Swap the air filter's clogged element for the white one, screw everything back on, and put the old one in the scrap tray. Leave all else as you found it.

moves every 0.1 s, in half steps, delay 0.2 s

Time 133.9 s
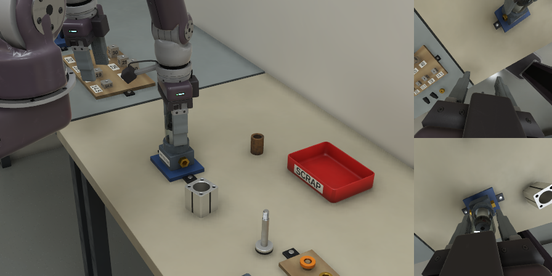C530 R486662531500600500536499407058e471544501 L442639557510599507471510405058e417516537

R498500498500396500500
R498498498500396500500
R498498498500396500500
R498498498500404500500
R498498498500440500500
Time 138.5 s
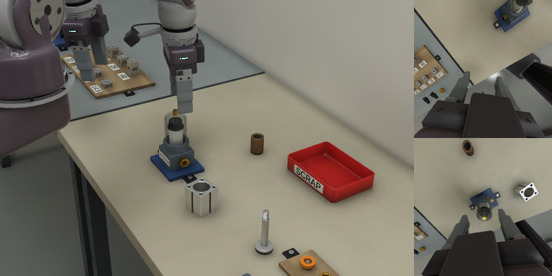C530 R491643533502600503528503404065e472528496 L442639557510599507471510405058e417516537

R597540524516440475496
R591554523520460472500
R581560521525482470500
R564556517526496475500
R548548514523504480500e510566490 Le504502503
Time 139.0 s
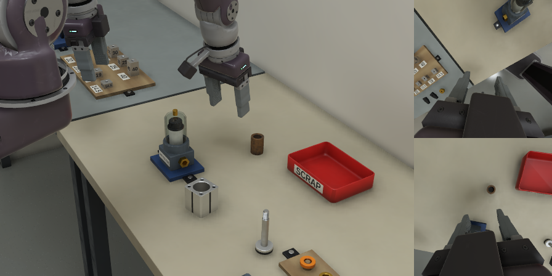C530 R516652540514597520577501437061e483540495 L443639557510599507471510405058e417516537

R533534507517506485500e501556486 Le505500503
R518520502510504490500e495540485 Le505500503
R506508499505502495500e498520491
Re499510496
hold
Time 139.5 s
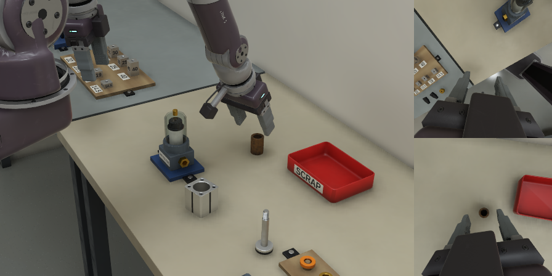C530 R528664544529589535578500437061e486555492 L443639557510599507471510405058e417516537

hold
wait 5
R498496500
hold
hold
R498498500
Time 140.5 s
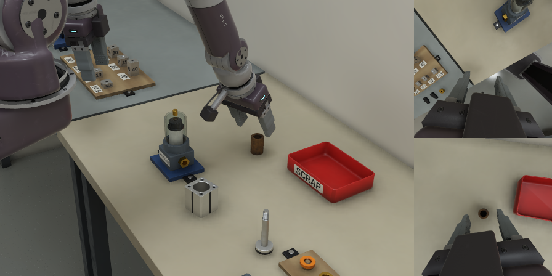C530 R529664544530589536577500437061e486556492 L443639557510599507471510405058e417516537

hold
R498500500500500500495e493512492 Le504502501
R500508500
R502520502500500498492
R505538507
R504550509500500500496
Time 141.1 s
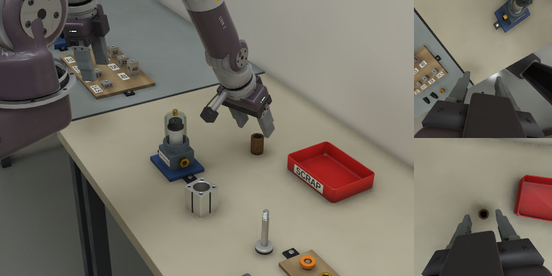C530 R529666544530589536577500437049e485558491 L443639557510599507471510405058e418516537

R505542507
R504526503
R500512500
hold
hold
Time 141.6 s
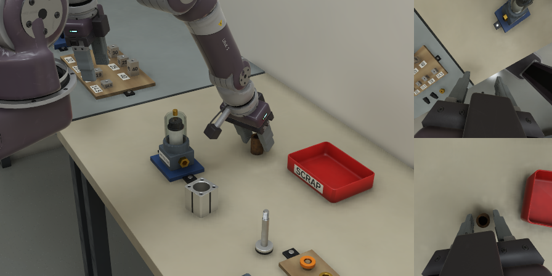C530 R530676546530589536577500437045e486569492 L443639557510599507471510405058e417516538

hold
R498498498500500500477
hold
hold
R498498500
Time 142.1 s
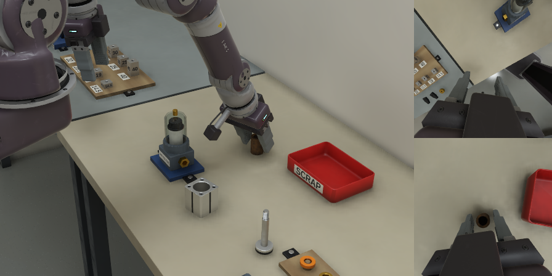C530 R530676546530588536577500437031e486570492 L443639557510599507471510405058e417516538

hold
R498498500500500500495
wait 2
R498488498
R498474498
R503456496
R510442490500504500500
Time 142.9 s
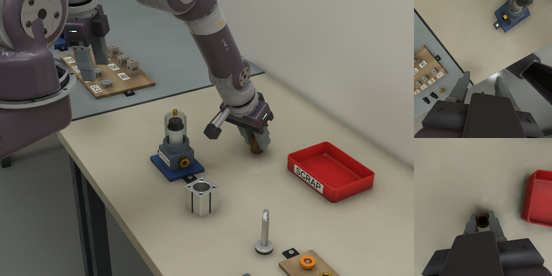C530 R530675546530589536577500437027e486569492 L443639557510599507471510405058e417516538

R532448474500510500500
R556464459500514500500
R573476446500518500500
R585482436500520500500
R590482433500522500500
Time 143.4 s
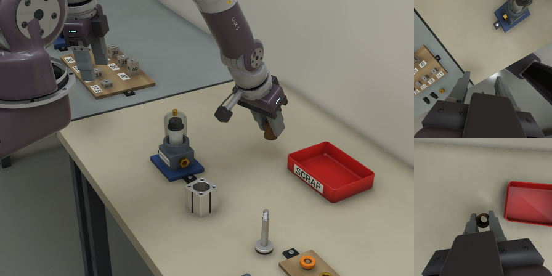C530 R539664540532588534572500431027e488559489 L442639557510599507471510405058e417516538

R585484434500522500500
R574484442498518498500
R561486452498514498500
R542490466500510500500
R525492481500506498500
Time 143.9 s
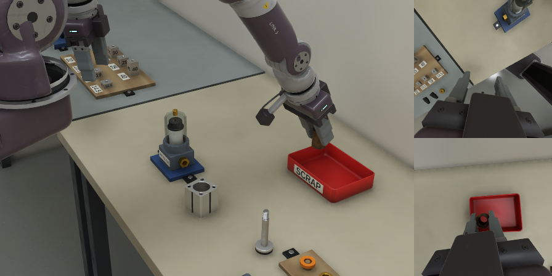C530 R561660524538588527558500419027e499558481 L443639557510599507471510405058e417516538

R510496490
R501496496
R496496499500500500500
hold
hold
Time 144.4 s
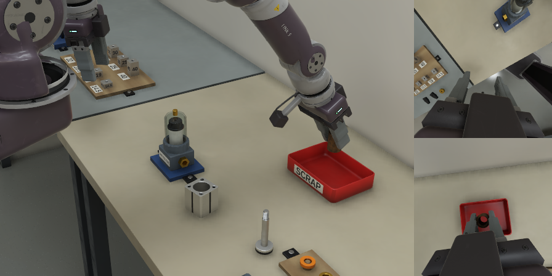C530 R566659520539588526555500417027e501559478 L443639557510599507471510405058e417516538

R498498500
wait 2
R496506497
R495520497
R495538497
R496552499
R496554499
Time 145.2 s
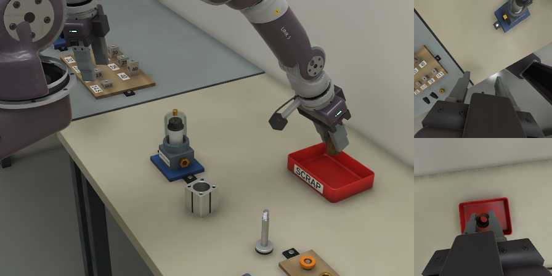C530 R566661520539588526555500417027e502561478 L443639557510599507471510405058e417516538

R496544499
R496530497
R496518497
R498506500
hold
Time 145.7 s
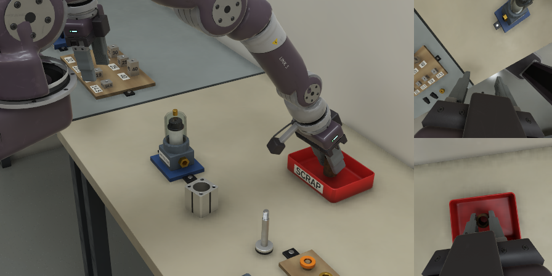C530 R566674520539588526555500417027e502573478 L443639557510599507471510405058e417516537

hold
hold
R498496500500500500521
hold
hold
hold
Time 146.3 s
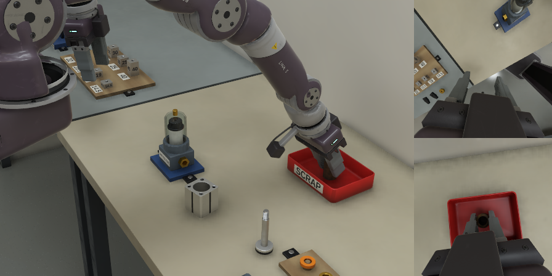C530 R566675520539588526555500417027e502574478 L443639557510599507471510405058e417516538

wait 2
R496494497
R495484497
R495466497
R491446496
R484428490500500500504
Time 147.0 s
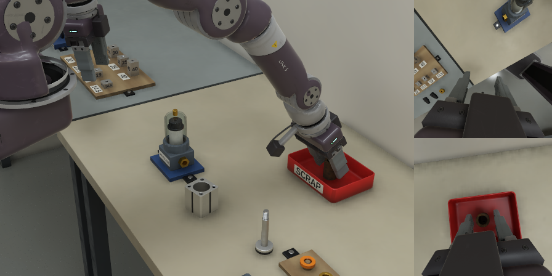C530 R566674520539588526555500417048e502573478 L443639557510599507471510405058e417516538

R473416484500500502500
R460412475498500502510
R448418467497500504500
R444428464497500504506
R452440467497500504500
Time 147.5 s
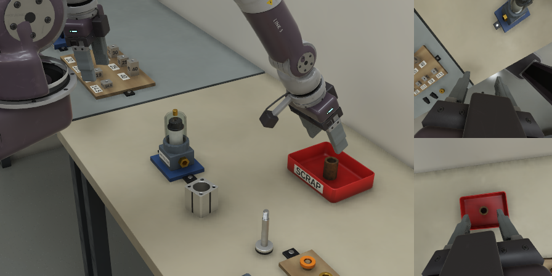C530 R560655516539588526555500417062e499551477 L443639557510599507471510405058e418516538

R462456476
R475470484499500504500
R486484491
hold
R496498497500500500503
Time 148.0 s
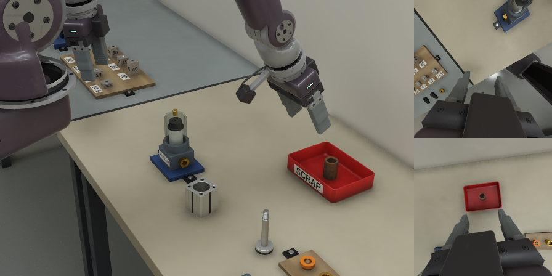C530 R549641509537589525555500417068e492534472 L443639557510599507471510405058e418516538

hold
hold
hold
hold
hold
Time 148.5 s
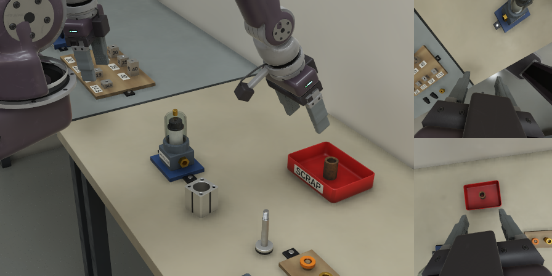C530 R549640509537590524555500417071e492533472 L443639557510599507471510405058e418516538

hold
hold
hold
hold
hold
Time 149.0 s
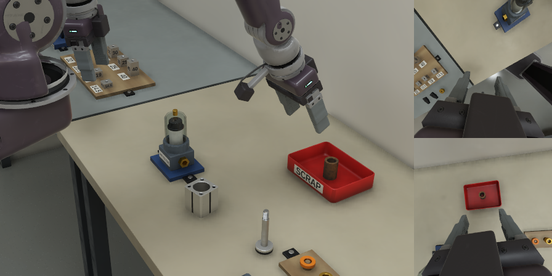C530 R549640509537590524555500417071e492533472 L443639557510599507471510405058e418516538

hold
hold
hold
hold
hold
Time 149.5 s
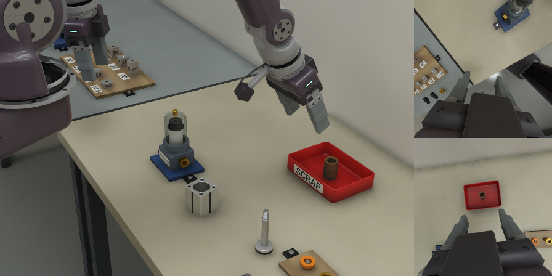C530 R549640509537590524555500417071e492533472 L443639557510599507471510405058e418516538

done
